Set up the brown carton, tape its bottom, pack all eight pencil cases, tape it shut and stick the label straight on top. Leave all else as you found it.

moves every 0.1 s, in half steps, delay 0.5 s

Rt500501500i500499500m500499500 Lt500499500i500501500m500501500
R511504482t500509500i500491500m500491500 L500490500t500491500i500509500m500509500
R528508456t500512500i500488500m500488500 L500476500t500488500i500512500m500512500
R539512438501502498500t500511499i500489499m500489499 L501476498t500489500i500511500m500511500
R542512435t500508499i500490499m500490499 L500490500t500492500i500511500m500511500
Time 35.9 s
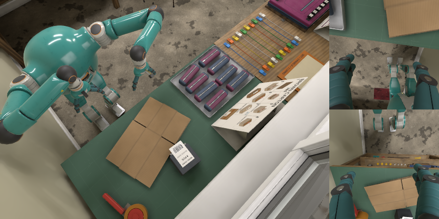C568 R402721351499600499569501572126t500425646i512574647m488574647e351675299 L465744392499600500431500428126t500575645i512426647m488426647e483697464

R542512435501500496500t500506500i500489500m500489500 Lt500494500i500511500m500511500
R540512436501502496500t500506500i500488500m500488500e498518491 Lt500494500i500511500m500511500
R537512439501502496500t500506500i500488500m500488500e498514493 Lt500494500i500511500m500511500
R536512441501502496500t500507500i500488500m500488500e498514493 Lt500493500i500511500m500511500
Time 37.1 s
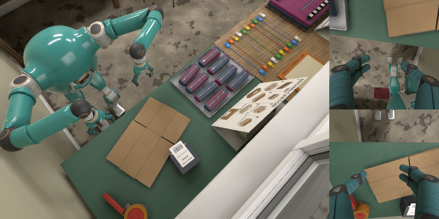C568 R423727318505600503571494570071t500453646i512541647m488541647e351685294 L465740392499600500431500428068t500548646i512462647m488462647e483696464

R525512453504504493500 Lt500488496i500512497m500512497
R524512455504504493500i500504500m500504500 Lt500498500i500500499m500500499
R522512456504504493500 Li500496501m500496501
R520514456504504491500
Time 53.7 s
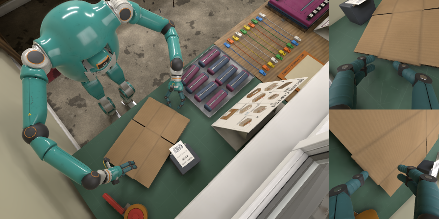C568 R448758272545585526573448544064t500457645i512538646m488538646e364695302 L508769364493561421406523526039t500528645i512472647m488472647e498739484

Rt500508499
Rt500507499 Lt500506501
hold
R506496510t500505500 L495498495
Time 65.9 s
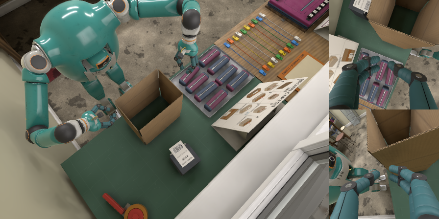C568 R432711330542569559554534423021t500481644i512519646m488519646e351718308 L519697380495596473415510551018t500518644i512482646m488482646e522680460

B472507466
B466508460
B471507466
B485504482
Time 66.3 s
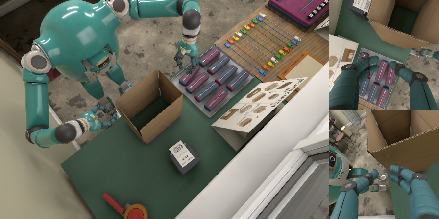C568 R432711330542569559554534423024t500479645i512520646m488520646e351718308 L519698380495596473415510551023t500521645i512480646m488480646e522680459

hold
hold
hold
hold
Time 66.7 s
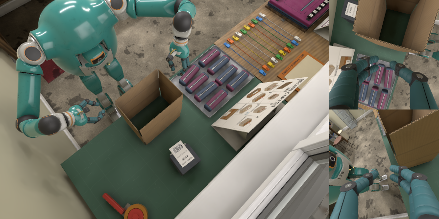C568 R416711337548569555546534418025t500478645i512520646m488520646e336718320 L507697378493596474420510559024t500521645i512480646m488480646e519680457

hold
hold
hold
hold
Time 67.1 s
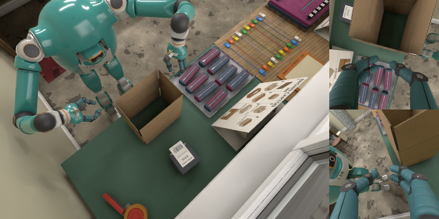C568 R414712338548569554544534417025t500478645i512520646m488520646e330718325 L506698377492596474421510561024t500521645i512480646m488480646e518680456

hold
R513482491474472483500e510466484
R528464480448442463500e522438473
R533460476439432457500e533438476
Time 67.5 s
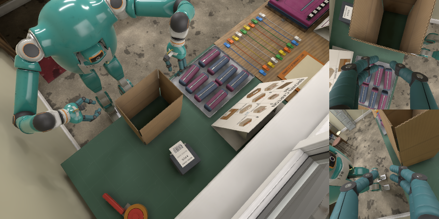C568 R414711338548569554544534417025t500478645i512520646m488520646e330718325 L506698377492596474421510561024t500521645i512480646m488480646e518680456

R533470478440430459500e530442481
R533476478442426462500e531446483
R531478477441424464500e530448487
R533480478441424466500e534454490
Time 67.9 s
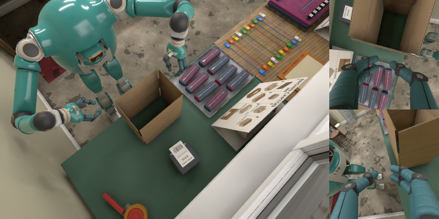C568 R415709337547571552559518421025t500478645i512520646m488520646e331716324 L506698377492596474421510561024t500521645i512480646m488480646e518680456

R533480478442422468500e531452494
R531484477446420471500e536460495
R531482477445418473500e532454498
R533488478446418476500e535460499
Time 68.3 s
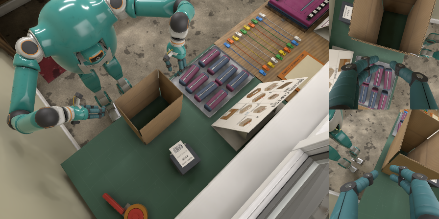C568 R422703332544578545587475459025t500478645i512520646m488520646e338702319 L506698377492596474421510561024t500521645i512480646m488480646e518680456

R533484478448416476500e537462501
R533492478449414480500e534460503
R533488478449412482500e536460505
R531492477450412485500e542472507
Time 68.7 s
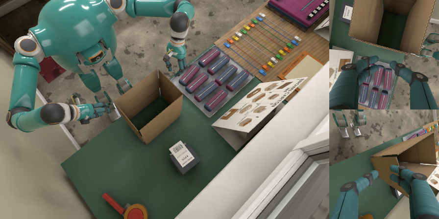C568 R429699326539585535578450537025t500478645i512520646m488520646e346692318 L506698377492596474421510561024t500521645i512480646m488480646e518680456

R531496477454410488500e539474508
R533496478455408490500e532462511
R533500478455408492500e532464511
R533506478456408495500
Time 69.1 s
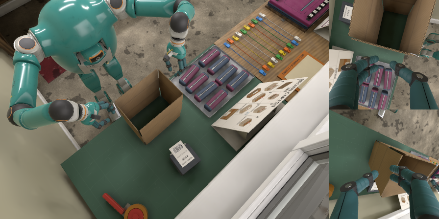C568 R436696321534591525528465589025t500478645i512520646m488520646e353683318 L506697377492596474421510561024t500521645i512480646m488480646e518680456

R530514479461414498500
R518508486475446500500
R505504495490480499500
hold
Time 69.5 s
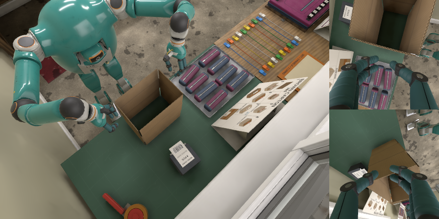C568 R443695316529595515461497592025t500478645i512520646m488520646e362676320 L506697377492596474421510561024t500521645i512480646m488480646e518680456

hold
R510534501500494500500 L492536500500492500500e502500517
R522564504501486502500 L482566497499488502500e503506528
R531560514505488505500 L473558487498492499500
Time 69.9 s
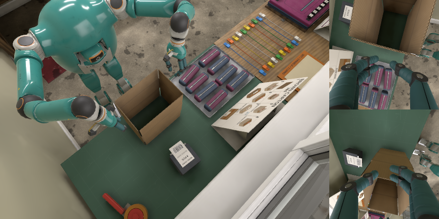C568 R448697312524597507422515561025t500478645i512520646m488520646e368673323 L506698377492596474421510561024t500521645i512480646m488480646e518680456

R538532527509494506500 L463532474495500497500
R541518534516502510500 L457518466493512494500
R543516534524510512500 L456514464493520494500
R543524534522518510500 L459520460501524496500
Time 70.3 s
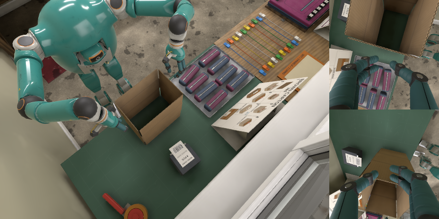C568 R450702312524597507420516557025t500478645i512520646m488520646e369675322 L505703377493596474419510558024t500521645i512480646m488480646e518680457

R540530537515526506500 L461528461508526500500
R540532537507528504500 L466536466513522506500
R538534535499526502500 L470540471514514508500t500502501i500500501
R534540530493522511500m500499501 L472542474507506504500
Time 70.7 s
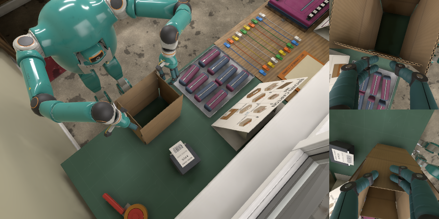C568 R456709317519597515417507556025t500479645i512520646m488520646e378678326 L498709372495596471420514559023t500521645i512480646m488480646e518683456

R523542521491516520500 L472540474498500499500t500503501
R513526512492510516500 L481526485494498498500t500503501
R505512503 Li500500499
Lt500503501
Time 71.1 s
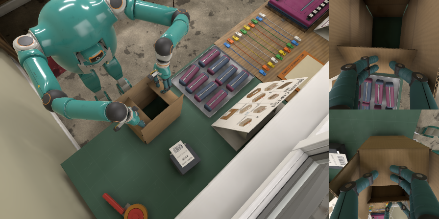C568 R465715325516596523429495570025t500479645i512520646m488521646e387680332 L489716364490597478432509573023t500520645i512479646m488480646e516687445

Rt500498501 L501502498
R498504499500500500500 L502504499t500503501
R491510504492498490500e465512470 L504512499502500499500t500503501
R483516508483496479500 L506522500503498495500
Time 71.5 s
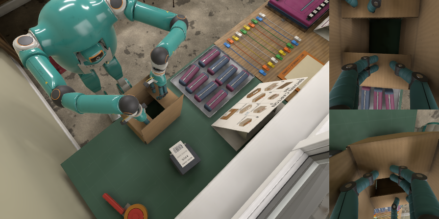C568 R469721329509598516437493577024t500479645i512520646m488520647e394681337 L485722361489597478433509574023t500521645i512479647m488480646e514691440

R479528509482496481500 L506532500504498491500
R483542502485498494500 L509546504507500489500
R487554494488500505500t500501499i500505502 L513556507509500490500
R483558485491500510500i500506503 L519558513509500490500
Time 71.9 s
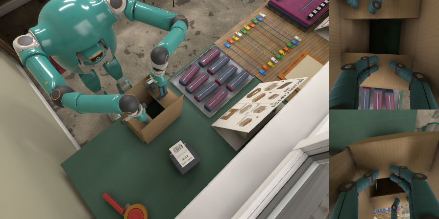C568 R469721329510598514437495577024t500479645i512520646m488520647e394681337 L485722360489597478433509573025t500522645i512479646m488480646e514691440

R478554480494500509500i500507503 L524552519508500492500t500498499
R473544476i500507503 L529542524505500495500m500498501
R473532476i500507502 L527532524
R483518485 Lt500499500m500498502
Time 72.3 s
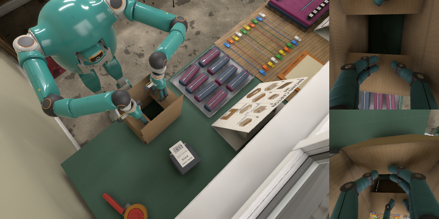C568 R466726330519598503435510575023t500478646i512516645m488520647e383686329 L486728361494598481433510573026t500523646i512479646m488480646e513692439

R499492498 L500490500
R515448512503500497500 L485450486497498503500m500498501
R520410518506500491500 L480412480492498508500e500460484
R510394511509500488500i500499500 L488394491489500511500
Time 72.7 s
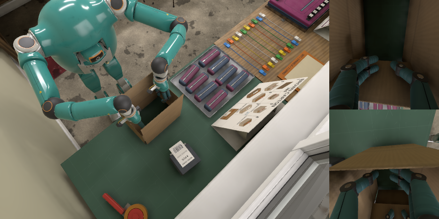C568 R462737326514599499435510575024t500479645i512520647m488520647e381690328 L491739365500599486434510574025t500522645i512479646m488481646e514696442

R499392502511500489500 L498390499490500514500
R498390499509500490500i500497499 L500388500491500510500m500501499
R501390498i500497499e506436508 L500390500e496442491
R501390498502500499500i500497499e514428516 L500390500499500502500e494424490
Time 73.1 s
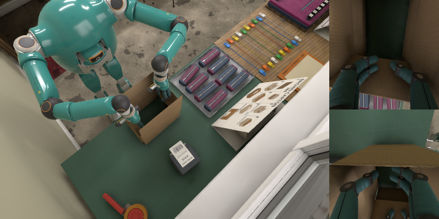C568 R462734326515599500435510575026t500479645i512524648m488520647e380690328 L490736364499599485433510574025t500522645i512479646m488479647e514695442

R500406500 L499408502e493426496
R499452502 L499452502
hold
hold
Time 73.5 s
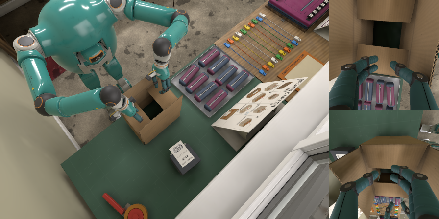C568 R463707327523597507436510576026t500479645i512523647m488520647e380680327 L489709363491597477432511573025t500522645i512479646m488479647e515685441

hold
L500500500
R498498501500502500500t500501501i500497500m500496500 L501498498500502500500t500503500i500497500m500497500
R478484527509518496500t500504501i500495500m500494500 L502480469496512501500t500507500i500493500m500493500e490484477
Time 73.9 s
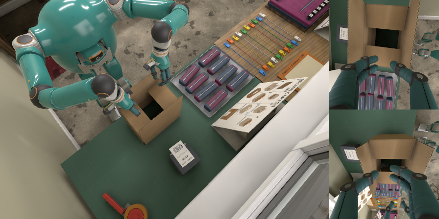C568 R463692328524597507436510576025t500479645i512521647m488520647e383667330 L488693363490597478432510573025t500522645i512479646m488479646e513671440

R451464561519540492500i500495500 L503456433492526500500t500507500m500493500e474462450
R430466583529558491500t500503500i500498500m500498500 L502468405490536499500e464470433
R424478592537568491500t500505498i500496499m500495498 L503502395488540499500
R429498589543574493500t500502500i500498500m500499500 L507542396488540497500
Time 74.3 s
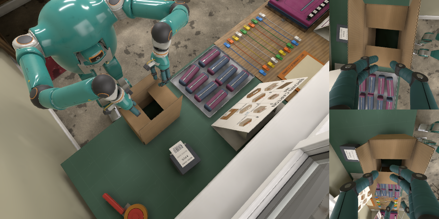C568 R463692328524597507436510576024t500479645i512521647m488520647e383668330 L489693363490597478432510573025t500522645i512479646m488479646e513671440

R436508585549576494500t500503499i500497499m500497499 L509562403486538496500
R448520573555576496500t500500501i500499500m500501500 L507580417486532496500
R457528561559574497500m500501500e432542484 L505592435488524497500
R471540546562572500500 L502568461494514498500
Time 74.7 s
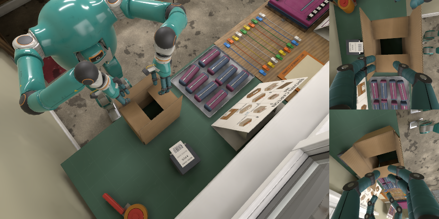C568 R455686339531594511459503591016t500482646i512516647m488515647e373669325 L489687350486596475446514583038t500528646i512473646m488473646e509666430

R484550531564570500500 L502528486
R497572518564564502500
R507588506561558504500 L500502500498500499500
R506566500541538502500 L500502500
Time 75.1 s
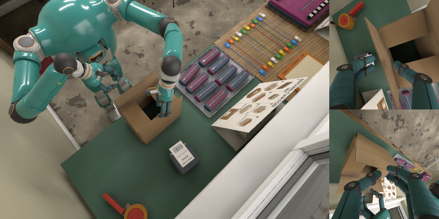C568 R440688358547586521519467592011t500485645i512514646m488513646e359678319 L490702328479594471473522593039t500529646i512472646m488472646e501672416

R502528499516514502500
hold
R499500502
hold
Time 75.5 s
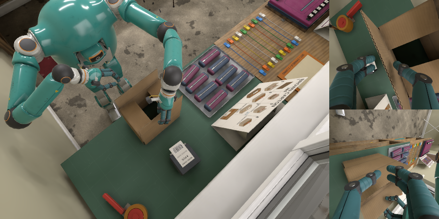C568 R438701364560574531557434548012t500485646i512514646m488514646e345691318 L490708325478593471476524594039t500529646i512472646m488472646e499676413

L496500499 B501499502
L493500496500502500500 B501498505
L487500493500504500500 B502496509
L484500492500506500500 B503494512
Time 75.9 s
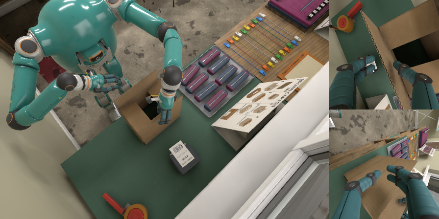C568 R439707364563571533563429532012t500485646i512514646m488514646e341699319 L491708325478593470477525594039t500529646i512472646m488472646e499676414

L480500489500506500500 B504493515
L476500488500508500500 B505492518
L474500487500508500500 B505491520
L474500487500508500500 B505491521
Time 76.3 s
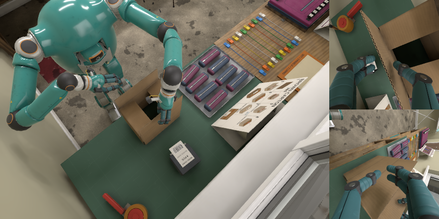C568 R439707364562571533563429533012t500485646i512514646m488514646e341698318 L490708325478593470476525594039t500529646i512472646m488472646e499676414

L473500487500508500500 B506491521
L474500487500508500500 B506491521
L477502486500508500500 B505491520
L478500488500508500500 B504492517
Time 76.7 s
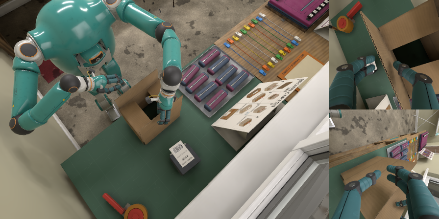C568 R442707364560571536561430536012t500485646i512514646m488514646e346698314 L490708325478593470477525594039t500529646i512472646m488472646e497676413

L481498493500506500500 B503494514
L485498494500504500500 B503495511
L493500496 B502496508
L497500497500502500500
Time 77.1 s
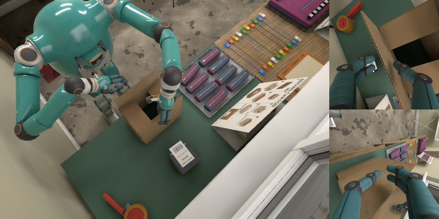C568 R445707364558571540558430540012t500485646i512514646m488514646e353698307 L490708325478593470477525594039t500529646i512472646m488472646e494676413

hold
hold
hold
hold
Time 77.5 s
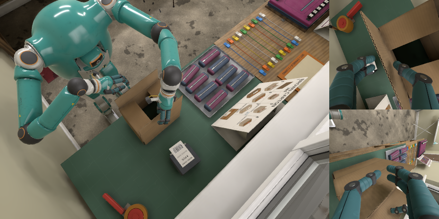C568 R447707364556571542557430543012t500485646i512514646m488514646e357698303 L490708325478593470477525594039t500529646i512472646m488472646e492676413

hold
hold
R514500487 L492500514500498500500
R529500475500498500500 L483500526
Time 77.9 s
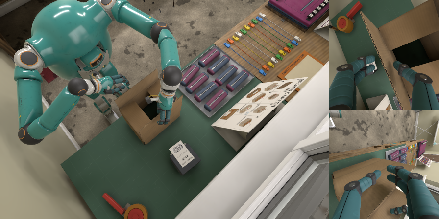C568 R447707364556571542557429543012t500485646i512514646m488514646e358698303 L490708325478593470477525594039t500529646i512472646m488472646e491676413

R535502468 L480498530501498502500
R531502467 L481498526505500505500
R530508466 L482500520507500506500
R528514464 L483502516505500503500
R528522466 L485502517505502503500i500506499
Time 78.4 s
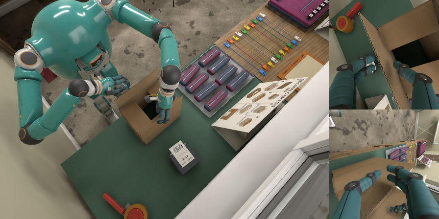C568 R449707362556571543556429543012t500485646i512514646m488514646e358699303 L489708327479593470476525594039t500529646i512472646m488472646e493676414

R527530468 L485502517505502505500i500509499
R524536471 L483506518505502505500i500511499
R523538477t500497501 L478510521505502505500i500513498
R517536484t500495502 L475518524505502505500i500514498
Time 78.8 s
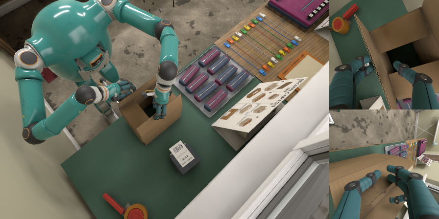C568 R456708356556571544556429543012t500485646i512514646m488514646e361699304 L485708332476593473475521594042t500529646i512467647m488472646e496678418

R513530489t500494502 L474526526507502506500i500515497
R508522492t500492502 L475534524507502506500i500515497m500502500
R505516495t500492503 L477540523507502506500i500514497
R505514497t500491503 L482544520509502506500
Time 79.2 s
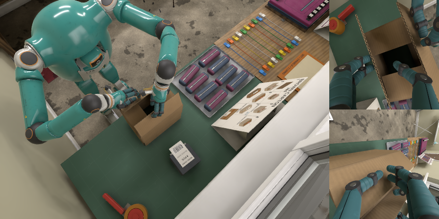C568 R460713349556571544556429543007t500489644i512514646m488514647e363702304 L482709335474593476474517595044t500529646i512465648m488471647e497679420

R503514497t500491503 L486544515512502509500i500508498
Rt500491503 L490534508i500498501m500505500
Rt500492503 L495520503505502503500i500493502
Li500492502m500506500
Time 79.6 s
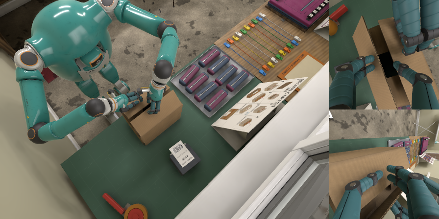C568 R462717348556571544556429543008t500489644i512514646m488514646e363704305 L478713340471593478473514595041t500529646i512470647m488471646e499683423

Rt500493502 Li500494501m500506500
R497496497t500489502i500505500m500504500 L498508499501498502500
R483456485t500479501i500513500m500513500 L496510501495484505500t500502501m500507500e512508524
R471418478t500477500i500514500m500513500 L495510503485470509500
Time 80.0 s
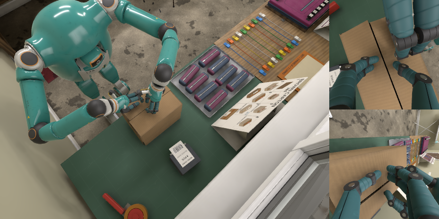C568 R463719347556571543556429543012t500485645i512514646m488514646e363705305 L475719343467593483473508596036t500528645i512479645m488469647e499688424

R477432486t500490499i500510500m500510500 L497510505480462511500m500506499
R493476496t500503499 L498512506480460511500
Rt500507499 L498514506480460511500
Rt500506499 L497514503480460511500t500502500m500505499
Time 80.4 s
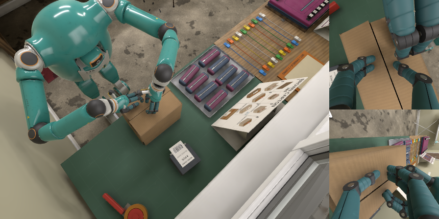C568 R462717347556571543556429543019t500479646i512516646m488516646e363705305 L475719343466592482471508595040t500529645i512473647m488471647e499688424

R500500500 L497514503480458511500
L497514503480458511500
L495514503479460511500
L495514503479460511500m500504499
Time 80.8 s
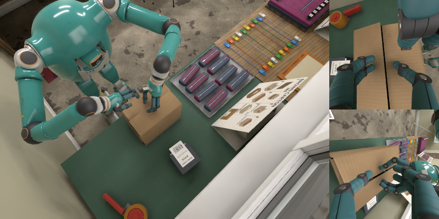C568 R458706344556571543556429543044t500467646i512528646m488528647e361699303 L474719343468586459446518582039t500529646i512472647m488473647e504692436

L495514503480460511500
L495514503480458513500t500503501
L495512503480458513500m500503499
L495512503480460511500
